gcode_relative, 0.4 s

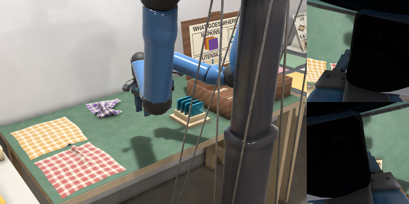R 407 -52 963, -5 0 -100, 100 0 -5, 52. L 408 62 963, -5 0 -100, -100 0 5, 52. Base. Camera -792 873 1678, 73 -53 -42, -59 -81 -1

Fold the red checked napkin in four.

M100 (base) -1.7 104.4 0.1
